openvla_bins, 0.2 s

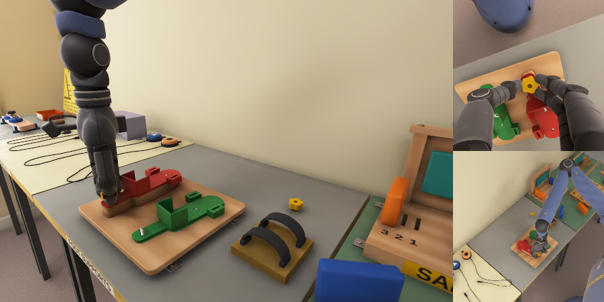R -244 82 524, 0 94 34, -46 -30 84, 21, tips 0 -23 176, 15 21 177, -15 20 177. Camera 1112, 0 -94 -34

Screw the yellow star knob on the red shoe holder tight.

128 128 128 128 104 120 38 128 120 131 128 135 130 128 135 130
